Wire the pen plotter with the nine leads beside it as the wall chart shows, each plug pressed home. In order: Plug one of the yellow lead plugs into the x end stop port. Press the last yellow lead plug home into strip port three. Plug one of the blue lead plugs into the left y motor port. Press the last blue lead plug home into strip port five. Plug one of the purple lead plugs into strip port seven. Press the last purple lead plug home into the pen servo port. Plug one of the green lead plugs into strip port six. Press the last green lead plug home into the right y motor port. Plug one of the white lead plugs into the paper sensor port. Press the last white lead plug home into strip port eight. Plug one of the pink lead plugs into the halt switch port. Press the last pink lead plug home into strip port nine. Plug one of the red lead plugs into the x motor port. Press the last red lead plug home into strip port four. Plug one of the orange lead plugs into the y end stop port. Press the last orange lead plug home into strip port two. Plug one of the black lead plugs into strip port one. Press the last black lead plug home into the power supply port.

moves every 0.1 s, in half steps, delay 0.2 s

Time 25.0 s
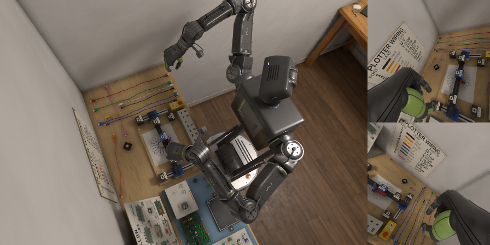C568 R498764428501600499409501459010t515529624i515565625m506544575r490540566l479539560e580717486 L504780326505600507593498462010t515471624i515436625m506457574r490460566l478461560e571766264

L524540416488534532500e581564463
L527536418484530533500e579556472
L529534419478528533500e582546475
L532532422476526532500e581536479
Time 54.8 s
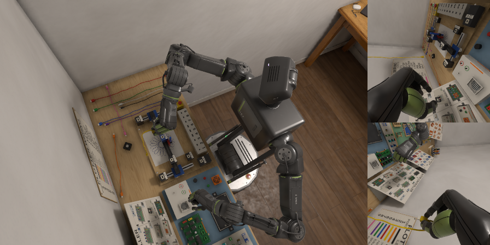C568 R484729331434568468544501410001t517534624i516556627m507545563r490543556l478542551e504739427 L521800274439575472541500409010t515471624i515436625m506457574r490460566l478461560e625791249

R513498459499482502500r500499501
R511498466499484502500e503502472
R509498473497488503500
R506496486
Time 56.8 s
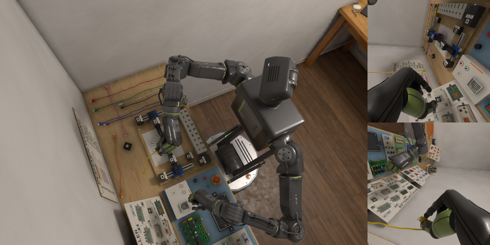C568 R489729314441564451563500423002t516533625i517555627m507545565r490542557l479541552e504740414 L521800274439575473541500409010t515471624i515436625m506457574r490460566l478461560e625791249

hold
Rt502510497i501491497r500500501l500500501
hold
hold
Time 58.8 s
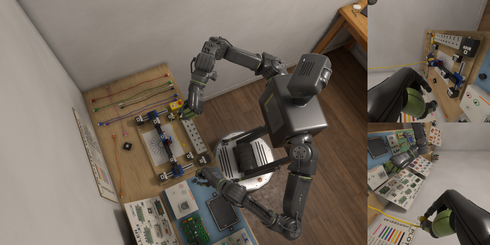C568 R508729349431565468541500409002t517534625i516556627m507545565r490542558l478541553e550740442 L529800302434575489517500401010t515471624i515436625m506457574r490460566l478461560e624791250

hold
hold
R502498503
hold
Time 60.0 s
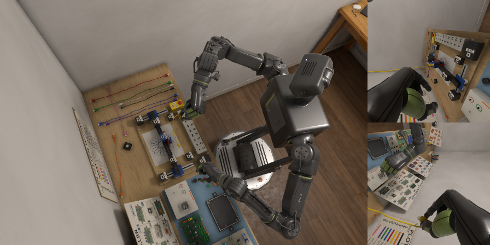C568 R509729348430564468541500409002t517534625i516556627m507545565r490542558l478541553e550740442 L529801308434574486520500402015t515475624i515432625m506456574r490460566l478461560e620793252

L481512597499486505500
L477514602499484505500
L473514595499486505500
L470512583498488504500
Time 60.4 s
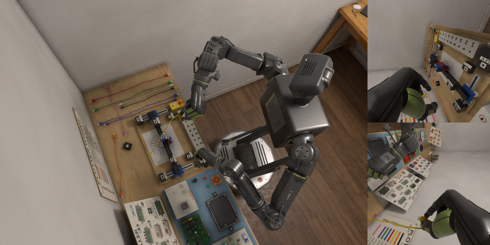C568 R509728348430564468541500409002t516534625i516556627m507545565r490542558l478541553e550740442 L525804326434572480529500404016t515475624i515432625m506457574r490460566l478461560e606800262

L470514567499488503500
L468514552499490503500
L468512528499494503500
L468508509
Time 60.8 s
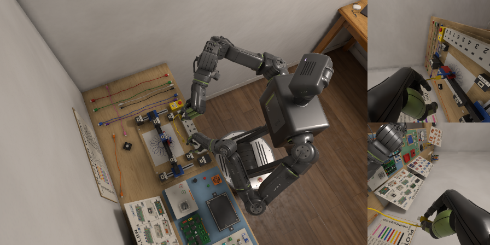C568 R509729349430564468541500409002t516534625i516556627m507545565r490542558l478541553e550740442 L518807343434570473538500408016t515475624i515432625m506457574r490460566l478461560e592806277

L482504501
hold
hold
hold
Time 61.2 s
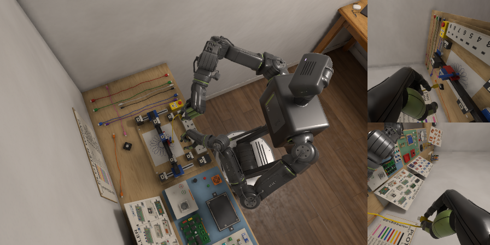C568 R509728349430564468541500409002t516534625i516556627m507545565r490542558l478541553e550740442 L512809347435570470541500409016t515475624i515432625m506457574r490460566l478461560e588807283

L502498499
hold
hold
hold
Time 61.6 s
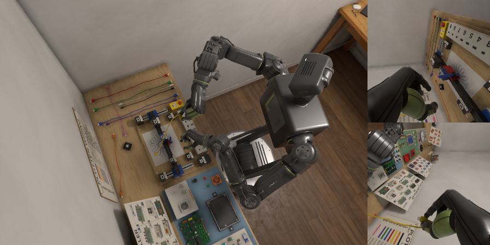C568 R509728349430564468541500409002t516534625i516556627m507545565r490542558l478541553e550740442 L512809347434570471541500409016t515475624i515432625m506457574r490460566l478461560e589807282

hold
hold
hold
hold
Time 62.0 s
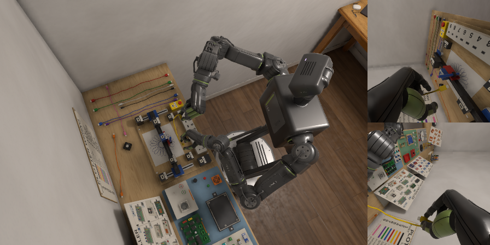C568 R509729349430564468541500409002t516534625i516556627m507545565r490542558l478541553e550740442 L512809347434570471541500409016t515475624i515432625m506457574r490460566l478461560e589807282

hold
hold
hold
hold
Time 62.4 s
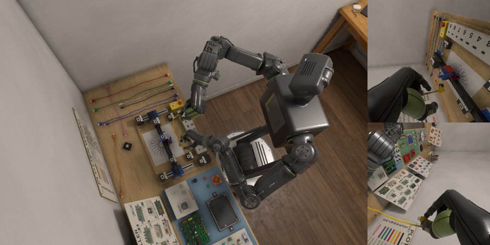C568 R509728349430564468541500409002t516534625i516556627m507545565r490542558l478541553e550740442 L512809347434570471541500409016t515475624i515432625m506457574r490460566l478461560e589807282

hold
hold
hold
hold
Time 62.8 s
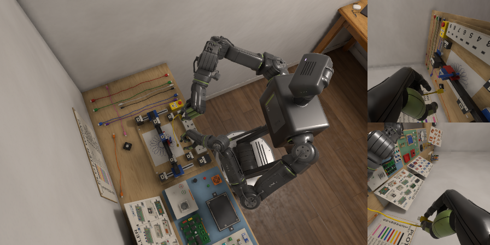C568 R509728349430564468541500409002t516534625i516556627m507545565r490542558l478541553e550740442 L512809347434570471541500409016t515475624i515432625m506457574r490460566l478461560e589807282

hold
hold
hold
hold
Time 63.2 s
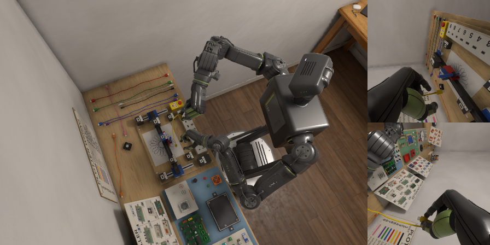C568 R509728349430564468541500409002t516534625i516556627m507545565r490542558l478541553e550740442 L512809347434570471541500409016t515475624i515432625m506457574r490460566l478461560e589807282

hold
hold
Rt501509498
hold
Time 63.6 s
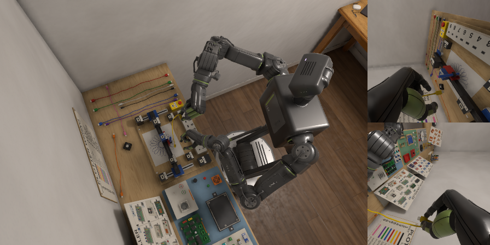C568 R509728349430564468541500409002t516534625i516556627m507545565r490542558l478541553e550740442 L512809347434570471541500409016t515475624i515432625m506457574r490460566l478461560e589807282

hold
hold
hold
hold
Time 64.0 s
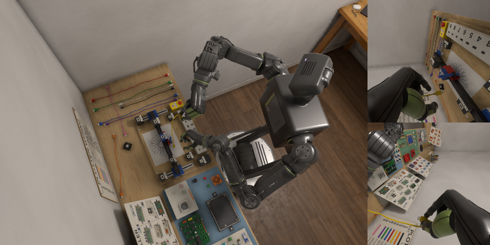C568 R509728349430564468541500409002t516533625i516556627m507545565r490542558l478541553e550740442 L512809347434570471541500409016t515475624i515432625m506457574r490460566l478461560e589807282

hold
hold
hold
hold
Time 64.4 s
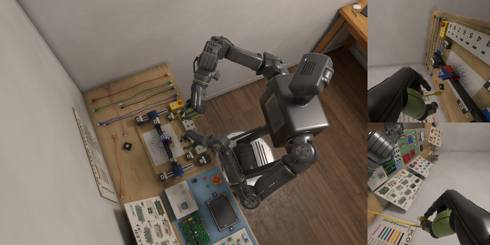C568 R509728349430564468541500409002t516533625i516556627m507545565r490542558l478541553e550740442 L512809347434570471541500409016t515475624i515432625m506457574r490460566l478461560e589807282

hold
hold
hold
hold
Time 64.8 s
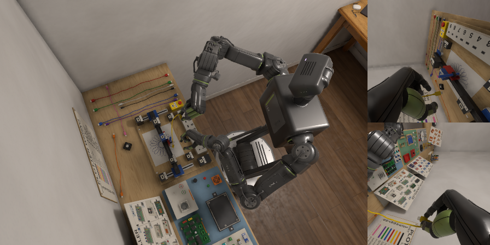C568 R509728349430564468541500409002t516533625i516556627m507545565r490542558l478541553e550740442 L512809347434570471541500409016t515475624i515432625m506457574r490460566l478461560e589807282

hold
hold
hold
L500500500500506500500
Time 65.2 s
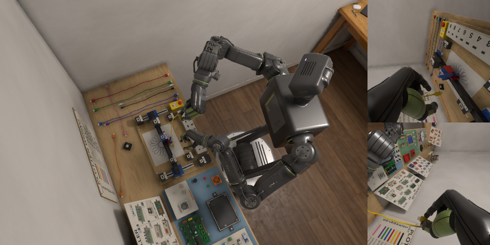C568 R509728349430564468541500409002t516533625i516556627m507545565r490542558l478541553e550740442 L512809347434570471541500409016t515475624i515432625m506457574r490460566l478461560e589807282

L496506500500516500500
L492510498500524500500
L489512497502528499500
L484516496501532497500
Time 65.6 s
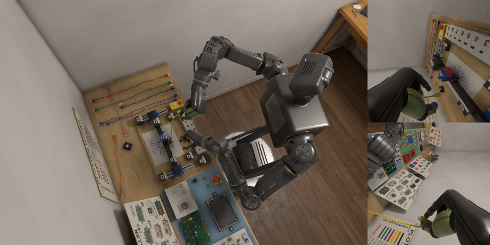C568 R509728349430564468541500409002t516533625i516556627m507545565r490542558l478541553e550740442 L511811347433570476534500406016t515475624i515432625m506457574r490460566l478461560e589807281

L478518499499536498500
L474518499495534499500
L472516500489530497500
L474512504483522498500
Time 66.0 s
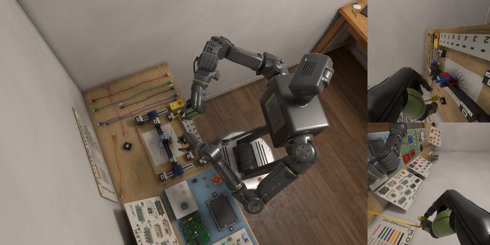C568 R509728349430564468541500409002t516533625i516556627m507545565r490542558l478541553e550740442 L506815347430571492510499401016t515475624i515432625m506457574r490460566l478461560e590804277

L480508505479514501500
L482504506483508498500
L485502502488504500500
L492500502
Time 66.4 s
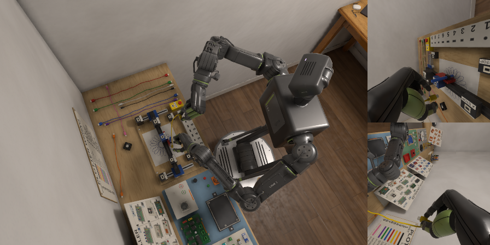C568 R509729349430564468541500409002t516533625i516556627m507545565r490542558l478541553e550740442 L501817347430571494496488401016t515475624i515432625m506457574r490460566l478461560e586800280

L498500501497500499500
hold
hold
L500496500499500503500
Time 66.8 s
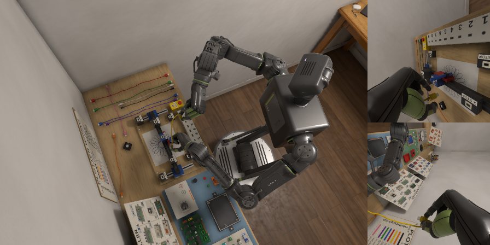C568 R509728349430564468541500409002t516533625i516556627m507545565r490542558l478541553e550740442 L499818348430571491494482402016t515475624i515432625m506457574r490460566l478461560e583798282

L497496499500502504500t500495500i500504500
hold
L500498500501500502500t500495500i500504500
Lt500496500i500504500
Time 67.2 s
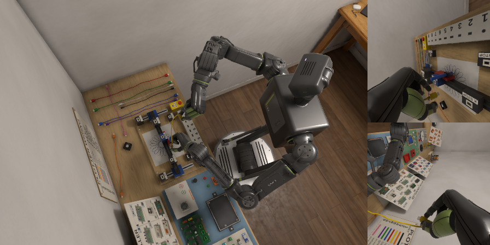C568 R509728349430564468541500409002t516533625i516556627m507545565r490542558l478541553e550740442 L498818347429570492494482402013t515473624i515433625m506457574r490460566l478461560e583798282

L503498501t500496500i500504500
Lt500496500i500504500
Lt500496500i501505500
Lt500496500i501505500
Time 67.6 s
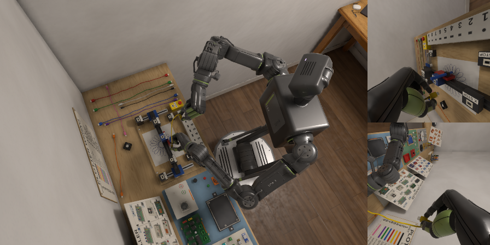C568 R509728349430564468541500409002t516533625i516556627m507545565r490542558l478541553e550740442 L498818347429570492494483402005t515468624i515438625m506457574r490460566l478461560e583798282

Lt500496500i501505500
Lt500497499i500503499
Lt501491497i501508497m500500498r500500498l501500498
Lt501484494i502516494m500500497r500500497
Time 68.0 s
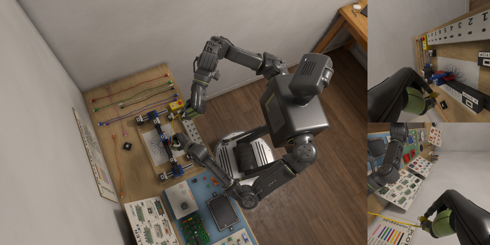C568 R509728349430564468541500409002t516533625i516556627m507545565r490542558l478541553e550740442 L498818347429569492494483402001t515465625i516441626m506457574r490460566l478461560e583798282

Lt501484495l501499497
Lm500500497r500500497
Lm500500497r500500497l501500498
Lm500500497l500500498
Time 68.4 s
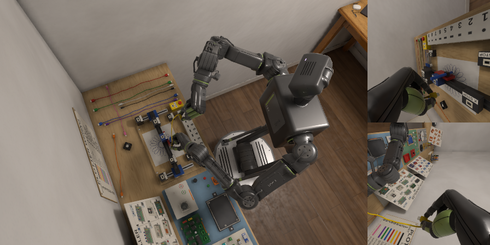C568 R509728349430564468541500409002t516533625i516556627m507545565r490542558l478541553e550740442 L498818347429569492494483402000t515464624i516442625m506456571r490460563l479460557e583798282

Lm500500497r500500497l500500498
hold
Lm500500497r500499497l500499498
hold
L504498502
Lm500500497r500499498l500499498
hold
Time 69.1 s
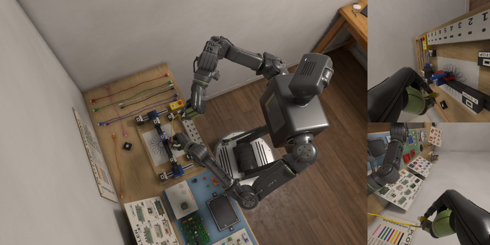C568 R509728349430564468541500409002t516533625i516556627m507545565r490542558l478541553e550740442 L498818347429569492494483402000t515464624i516442626m506456566r490459558l478459553e583798282

hold
R503502494 L503498494501490502500m500499499r499499499
R503506485 L504498486504482502500
R505510476 L504498479509476504500
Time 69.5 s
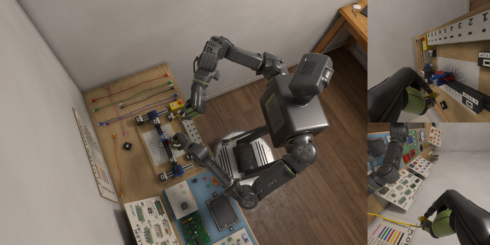C568 R509728349430564468541500409002t516533625i516556627m507545565r490542558l478541553e550740442 L498818348429569492495483402000t515464624i516442626m506456563r490458556l478458551e583798282

R505512474 L504502475515470505500
R506516471 L504508472519466505500
R505520469 L503510470521466504500
R503528470 L503520473515466503500
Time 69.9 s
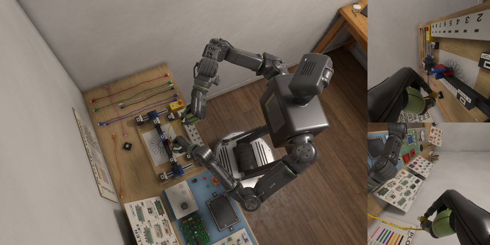C568 R509731343430564468541500409002t516533625i516556627m507545565r490542558l478541553e549741439 L498818342429569483515491402000t515464624i516442626m507455563r490458556l478458551e587802279

R505534474 L503530477508470502500
R504538484 L504538486503480501500
R505534492 L503536494501488502500
R503522501 L503522498
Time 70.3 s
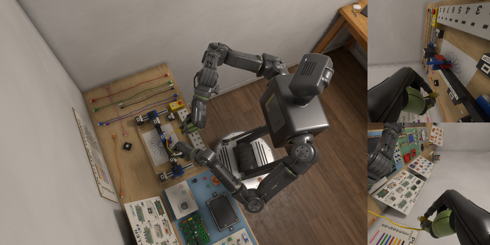C568 R510738337430564468541500409002t516533625i516556627m507545565r490542558l478541553e548743435 L499824336433570474537501407000t515464624i516442626m507455563r490458556l478458551e593808279

hold
hold
hold
hold
hold
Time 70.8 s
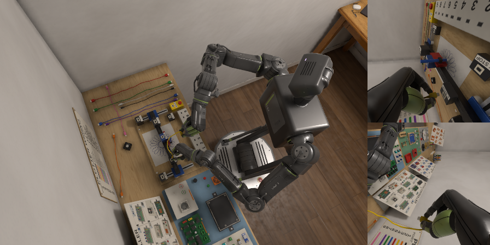C568 R510742337430564468541500409002t516533625i516556627m507545565r490542558l478541553e547746436 L499828335433569472540502408000t515464624i516442626m507455563r490458556l478458551e595812279

hold
R504498502
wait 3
R501502502 L501502502
R500506500 L498506501499498498500
R496508498 L497510499
R496508498 L496508498497498499500
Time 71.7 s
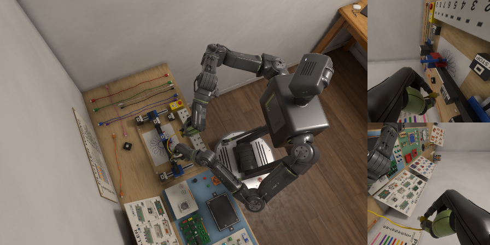C568 R510742337430564468541500409002t516533625i516556627m507545565r490542558l478541553e547746436 L499828335433569472540502408000t515464624i516442626m507455563r490458556l478458551e595812279

R499508498 L498508497
R499506498 L499506498498498501500
L500502500
R503500501
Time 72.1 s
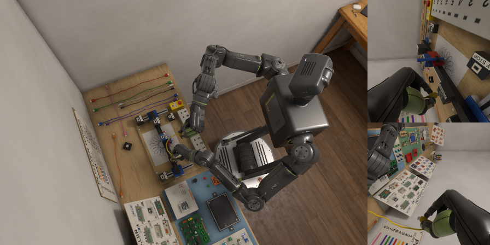C568 R509745336430564468541500409002t516533625i516556627m507545565r490542558l478541553e547748436 L498831335435569470542500409000t515464624i516442626m507455563r490458556l478458551e595812280

hold
hold
L503498501498502501500
L503500501499504503500
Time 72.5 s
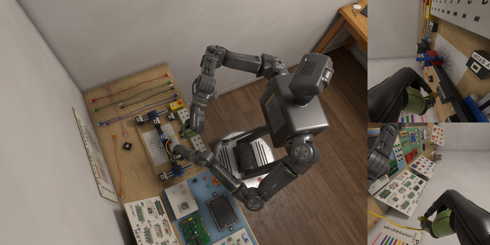C568 R509745335430564468541500409002t516533625i516556627m507545565r490542558l478541553e547748435 L497831335434569470542500409000t515464624i516442626m507455563r490458556l478458551e595813281

L502502499501502502500
L503504501503498501500
L503504501503496501500
L503506501504496502500
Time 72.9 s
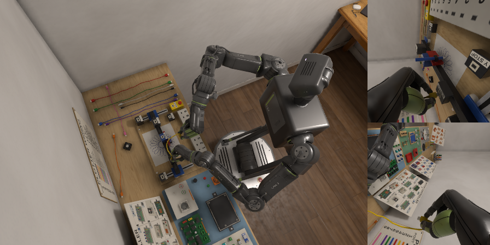C568 R509745335430564468541500409002t516533625i516556627m507545565r490542558l478541553e547748435 L497832334433568470541500409000t514464624i516442626m507455563r490458556l478458551e595813280

hold
hold
hold
hold
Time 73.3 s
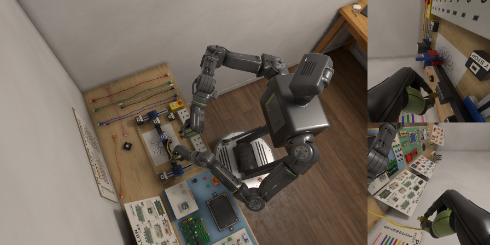C568 R509745336430564468541500409002t516533625i516556627m507545565r490542558l478541553e547748435 L497832334433568471543503410000t513463624i516442626m507455563r490458556l478458551e596814280

L503506501505494501500t504483494i503517493r500499500
L503510501509490504500i503518493
L504512500512490505500t504483494
L506514499511492503500
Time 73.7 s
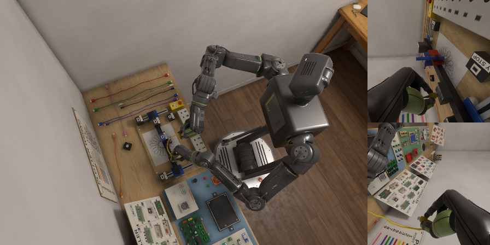C568 R509745336430564468541500409002t516533625i516556627m507545565r490542558l478541553e547748435 L497833334433568471545506411000t513463624i516442625m507455563r490457556l478458551e597815281

L502514496505494501500
L498516497499494498500
L499516498
L504516500501498497500
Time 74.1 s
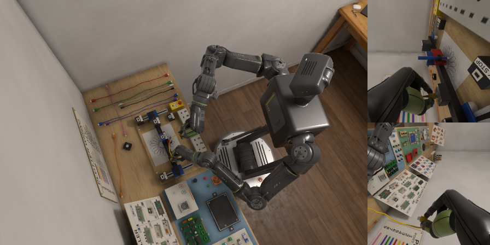C568 R509745336430564468541500409002t516533625i516556627m507545565r490542558l478541553e547748435 L498833335432568472549513414000t511463624i516442626m507455563r490457556l478458551e600818282

L504516495503500498500
L500516493504500500500
hold
L502516496498498497500
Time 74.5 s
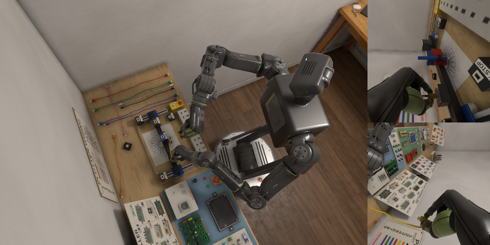C568 R509745336430564468541500409002t516533625i516556627m507545565r490542558l478541553e547748435 L497833335432568472550514414000t510462623i516442626m507455563r490457556l478458551e600819283

hold
hold
L504514495
hold
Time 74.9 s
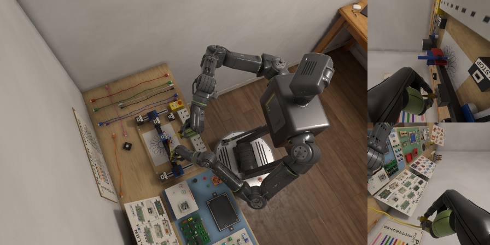C568 R509745336430564468541500409002t516533625i516556627m507545565r490542558l478541553e547748435 L497834335432567472550515415000t509462623i516442626m507455563r490457556l478458551e600819283

hold
L502514496
hold
hold
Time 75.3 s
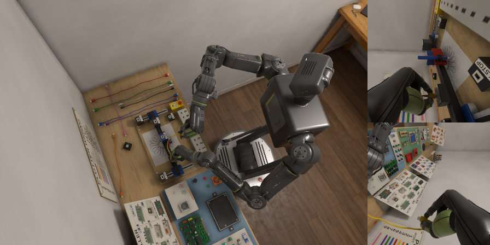C568 R509745336430564468541500409002t516533625i516556627m507545565r490542558l478541553e547748435 L497834335432567472550515415000t509462623i516441626m507455563r490457556l478458551e600819283

hold
hold
hold
hold
